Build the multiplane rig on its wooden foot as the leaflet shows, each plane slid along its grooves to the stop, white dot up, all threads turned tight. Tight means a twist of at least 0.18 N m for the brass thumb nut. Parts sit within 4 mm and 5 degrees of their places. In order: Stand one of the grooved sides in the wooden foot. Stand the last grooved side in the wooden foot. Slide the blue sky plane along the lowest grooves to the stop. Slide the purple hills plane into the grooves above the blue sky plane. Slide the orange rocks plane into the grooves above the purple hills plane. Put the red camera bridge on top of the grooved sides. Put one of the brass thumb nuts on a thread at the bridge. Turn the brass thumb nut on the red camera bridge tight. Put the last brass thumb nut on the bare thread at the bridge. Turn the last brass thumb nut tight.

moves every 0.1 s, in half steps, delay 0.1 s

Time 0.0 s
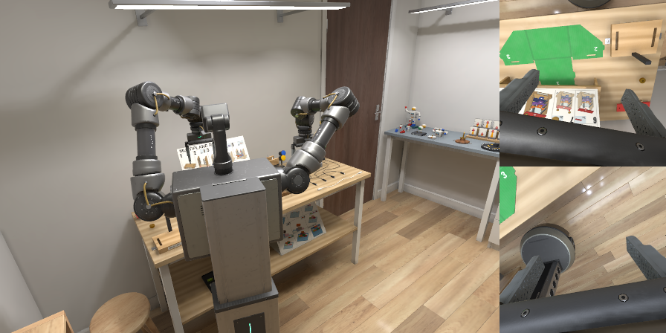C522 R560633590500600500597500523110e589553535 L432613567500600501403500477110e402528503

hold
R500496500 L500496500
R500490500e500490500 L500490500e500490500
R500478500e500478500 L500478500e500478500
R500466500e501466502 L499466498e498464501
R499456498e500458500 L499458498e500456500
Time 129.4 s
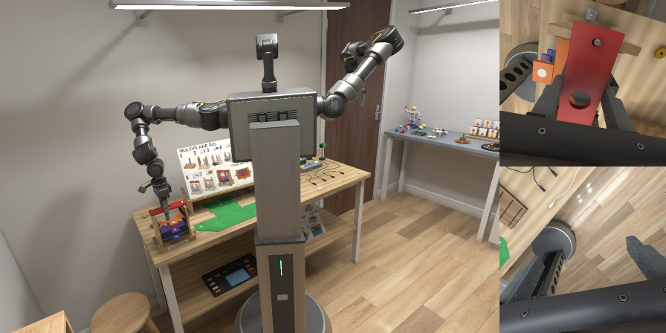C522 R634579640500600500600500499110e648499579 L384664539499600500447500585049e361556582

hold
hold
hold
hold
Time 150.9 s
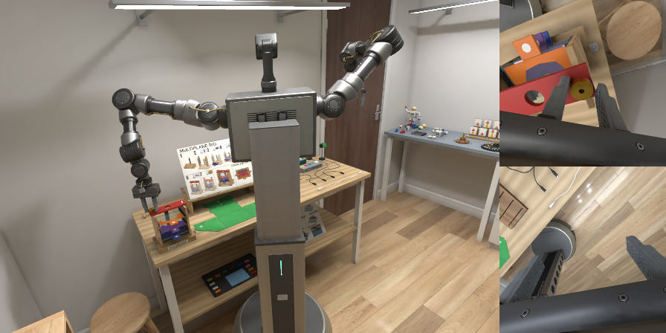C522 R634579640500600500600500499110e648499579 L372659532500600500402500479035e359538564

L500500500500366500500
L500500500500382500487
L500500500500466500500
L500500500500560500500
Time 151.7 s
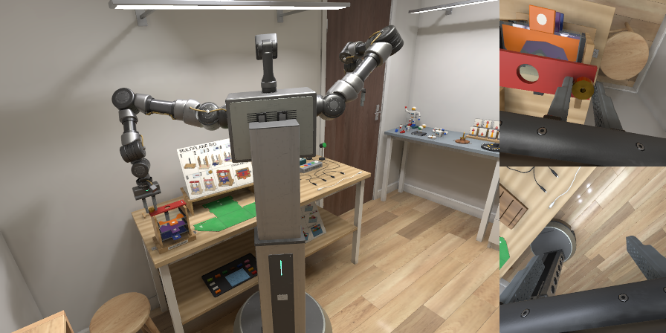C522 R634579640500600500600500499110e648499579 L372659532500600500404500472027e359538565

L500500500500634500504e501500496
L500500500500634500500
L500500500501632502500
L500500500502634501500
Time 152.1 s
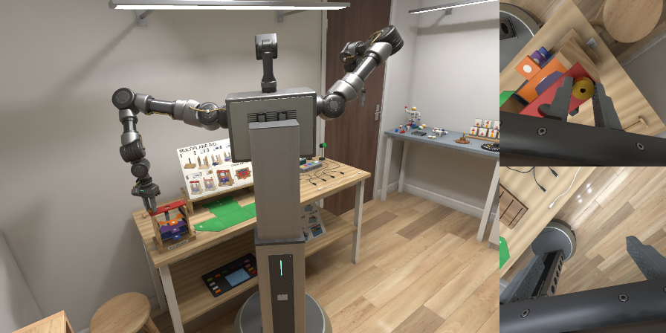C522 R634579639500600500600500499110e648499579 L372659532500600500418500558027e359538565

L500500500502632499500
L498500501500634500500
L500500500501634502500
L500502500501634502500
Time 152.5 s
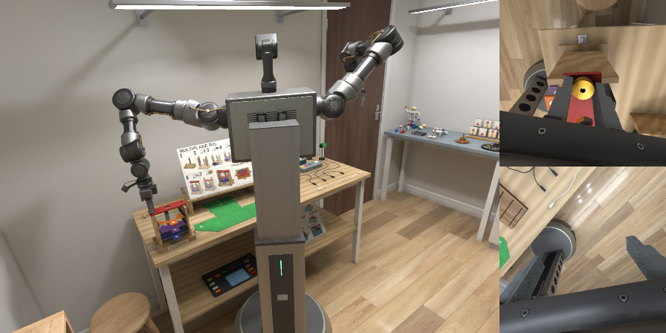C522 R634579639500600500600500499110e648499579 L372659531501600500494500600027e359539566

L500502500500634500500
L498502501500634500500
L498502501500634500500
L498502501502632499500e499500498
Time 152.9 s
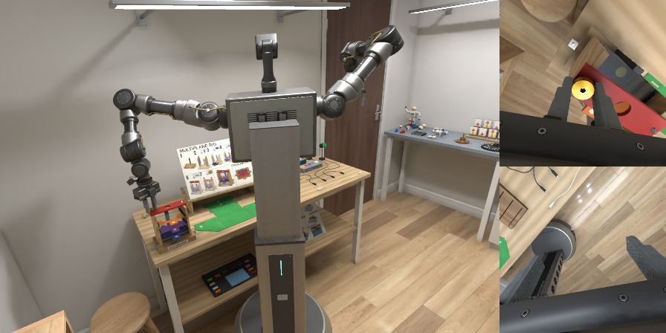C522 R634579639500600500600500499110e648499579 L372659531500600499575500566027e359540567

L498502501500632500500
L499502502500632500500
L501502502500634500500
L500502500502634499500
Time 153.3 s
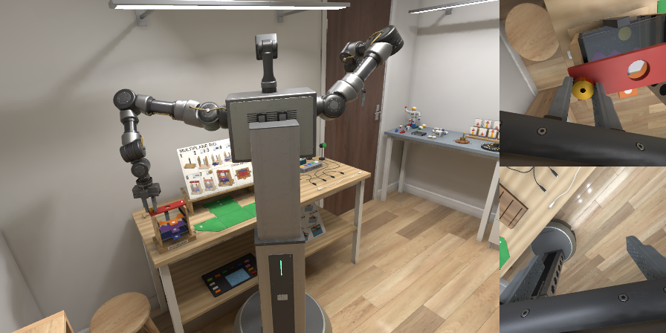C522 R634579639500600500600500499110e648499579 L372659531500600499599500484027e359540567

L498502501502634499500
L498502501502626499500
L501500502500584500500
L501500502500538500500
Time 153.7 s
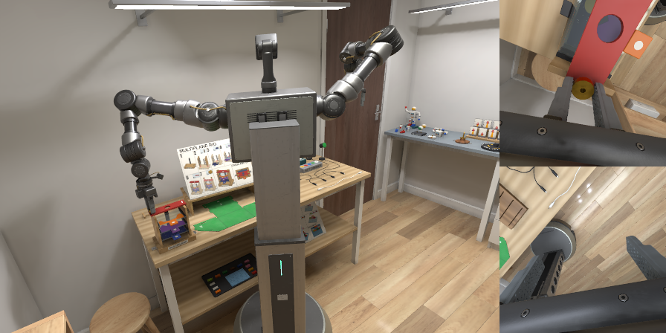C522 R634579639500600500600500499110e648499579 L372659531500600500552500415027e359541568

hold
hold
hold
L500500500500450500510
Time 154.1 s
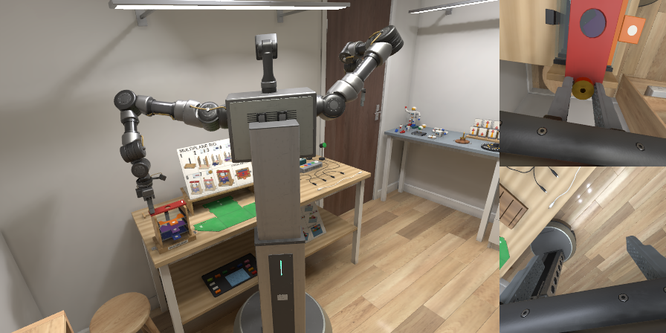C522 R634579639500600500600500499110e648499579 L372659532500600500545500411027e359541568

L500500500500400500508e500496492
L500500500500370500500
L499500498500368500500
L500500500500368500500
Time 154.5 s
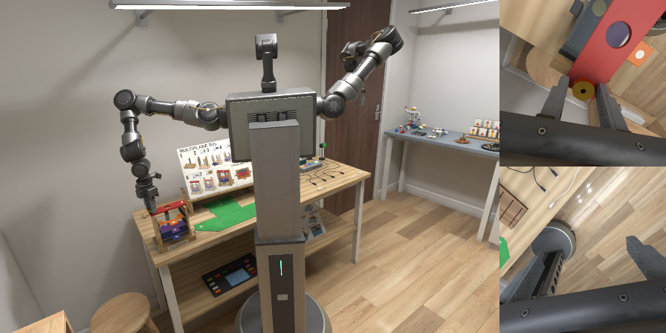C522 R634579640500600500600500499110e648499579 L372659532500600500589500455037e359540567

L500500500500366500500
L500500500500366500500
L500500500498366501500
L500500500499366498500
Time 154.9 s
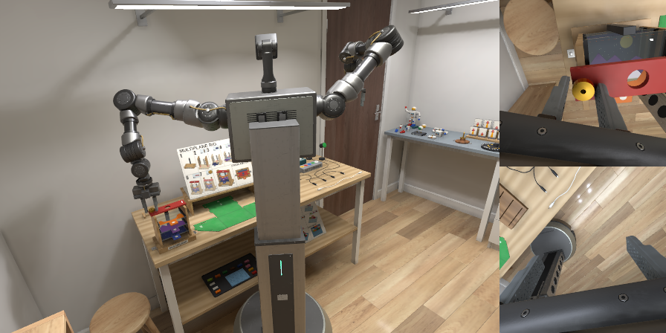C522 R634579639500600500600500499110e648499579 L372659532500600500591500542035e359540567

L500500500500368500500e500494492
L500500500500368500500
L502500499498366501500
L502500499499366498500
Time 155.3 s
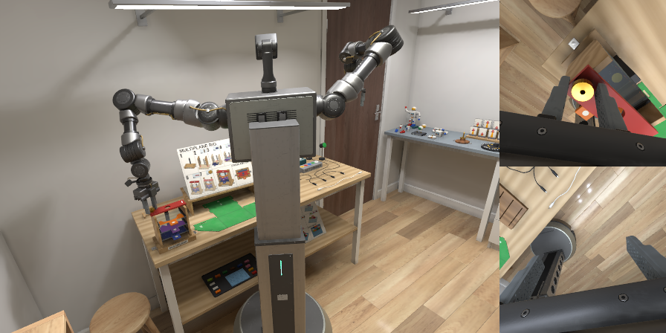C522 R634579640500600500600500499110e649499579 L372659532500600500524500597035e359539565

L500500500500368500500
L498500501500366500500
L500500500500366500500
L500500500499368498500
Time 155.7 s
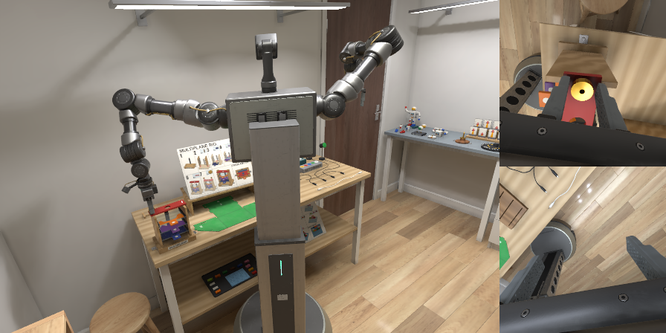C522 R634579640500600500600500499110e649499579 L372659532500600500439500579035e359539565

L500500500499368498500
L500500500499366498500e500496494
L500500500498366501500
L500500500498368501500
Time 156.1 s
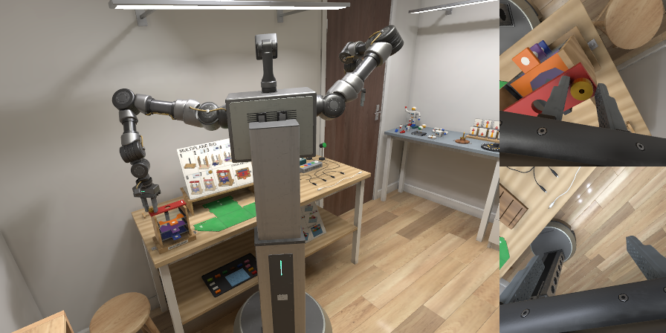C522 R634579640500600500600500499110e648499579 L372660532500600501400500502035e359539564

L500500500500366500500
L500500500500366500500
L499500498500382500487
L499500498500468500500
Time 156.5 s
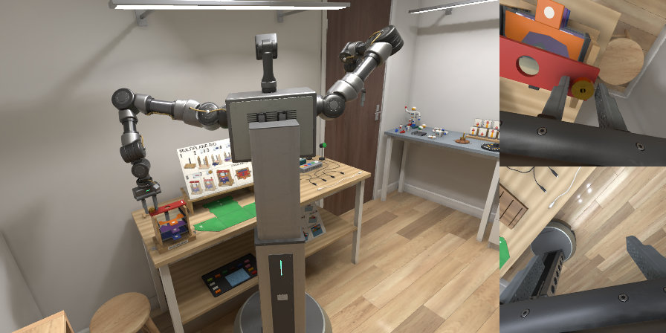C522 R634579640500600500600500499110e648499579 L372660532500600500428500430035e359538564

L500500500500560500500e500498494
L502500499500618500500
L502500499500632500500
L500500500500634500494
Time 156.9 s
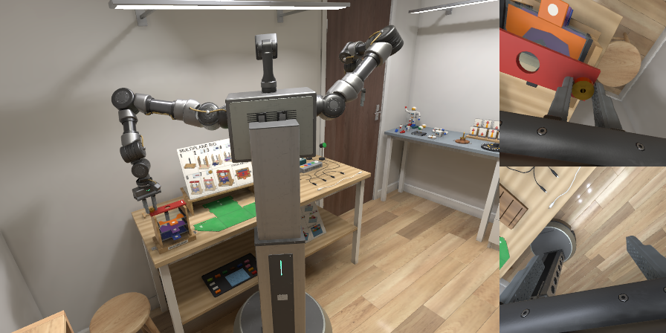C522 R634579640500600500600500499110e648499579 L372660532500600500412500452027e359538563

L500500500500634500500
L500500500500634500500
L500500500500634500500
L500500500500634500500
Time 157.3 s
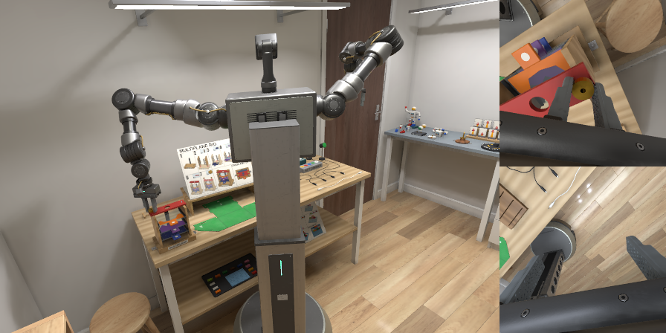C522 R634579640500600500600500499110e648499579 L372660532500600500408500538027e359539565

L500500500500634500500
L500500500500634500500
L500500500500634500500
L500500500500634500500e501500496
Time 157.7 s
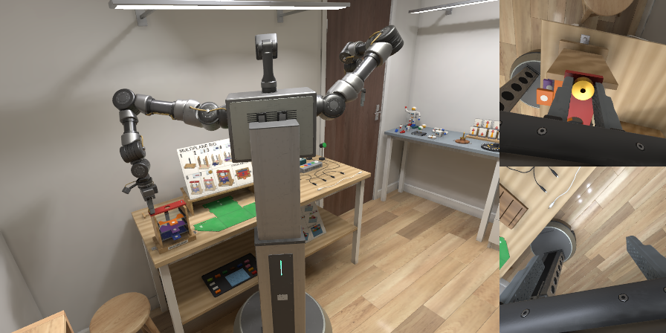C522 R634579639500600500600500499110e648499579 L372660532501600500473500596027e359539566

L500500500502632499500
L500500500502634499500
L498500501502632501500
L500500500501634502500
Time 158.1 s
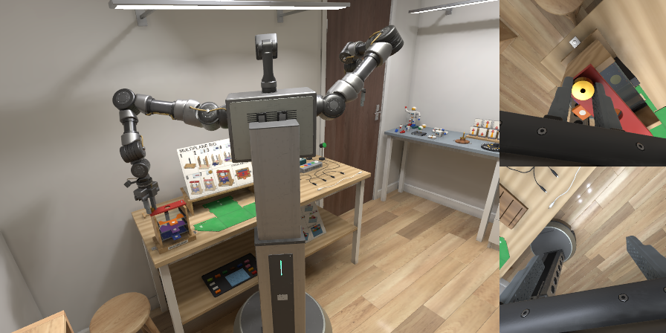C522 R634579639500600500600500499110e648499579 L372660531501600500558500581026e359539566

L501500502501634502500
L500500500500634500500
L498500501500634500500
L498500501500634500500
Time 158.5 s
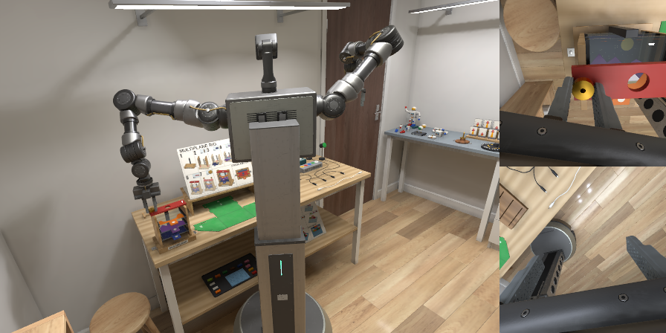C522 R634579640500600500600500499110e648499579 L372660531500600500600500506026e359540567

L500500500500634500500
L500500500502634499500
L500500500502626499500
L500500500500584500500e500498494
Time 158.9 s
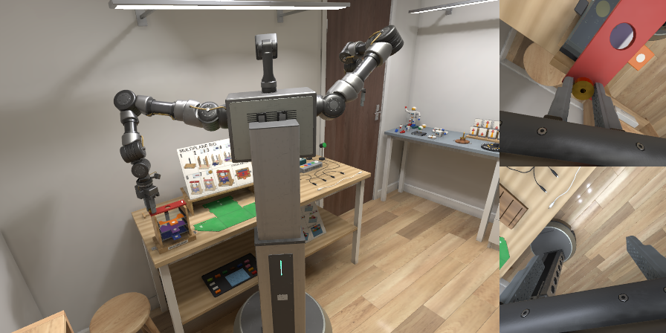C522 R634579639500600500600500499110e648499579 L372660531500600500567500425026e359541568

L500500500500538500500
hold
hold
hold
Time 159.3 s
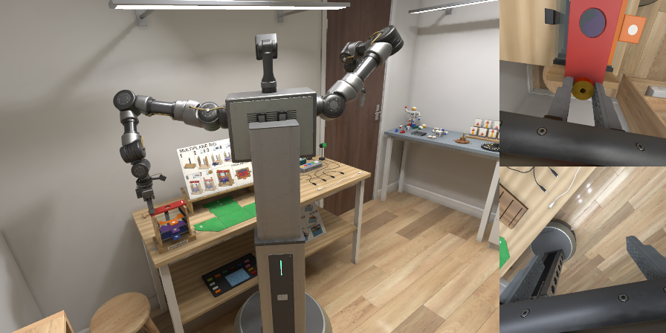C522 R634579639500600500600500499110e648499579 L372660531500600500544500410026e359541567

L500500500500450500510
L500500500500400500508
L501500502500370500500
L500500500498368501500
